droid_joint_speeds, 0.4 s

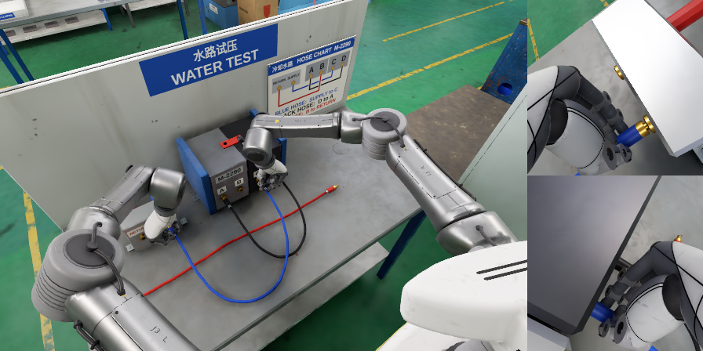R joints 89 37 -87 65 -94 92 -42, 694 -128 76, 4 30 -95, -2 -95 -30, 9, tips 16 34 135, 27 62 136, 6 57 135, -11 47 60. L joints 101 45 -116 71 -76 74 -49, 693 216 76, 4 -31 -95, 1 -95 31, 8, tips 16 -34 134, 25 -62 135, 9 -55 135, -11 -45 61. Torso joints 694. Base. Camera 127 238 876, 57 -36 -74, -54 -84 -1

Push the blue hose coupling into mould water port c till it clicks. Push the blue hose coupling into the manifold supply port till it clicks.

[-0.01, -0.05, 0.00, -0.14, 0.00, -0.01, -0.09, 1.00, 0.001, 0.002, -0.001, -0.001, -0.003, 0.001, 0.001, -0.003, -0.001, 0.000, 0.000, 0.000, -0.03, -0.05, 0.01, -0.13, 0.02, 0.02, -0.07, 1.00, 0.000, -0.003, 0.000, -0.001, 0.003, 0.000, 0.000, 0.000, 0.000, 0.000, -0.004, -0.002, 0.000, 0.000, 0.000, 0.000]
